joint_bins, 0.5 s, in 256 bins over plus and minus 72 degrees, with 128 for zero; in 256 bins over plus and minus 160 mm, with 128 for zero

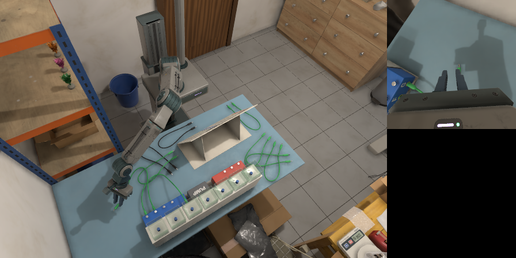R joints 23 67 -49 66 61 38 -20, 567 -569 91, 26 -42 -87, -85 -52 -1, 20. Torso joints 508. Base. Camera 1020 -444 1266, -45 29 -84, 52 85 2

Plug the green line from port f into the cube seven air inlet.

129 137 124 124 128 125 145 46 128 128 128 128
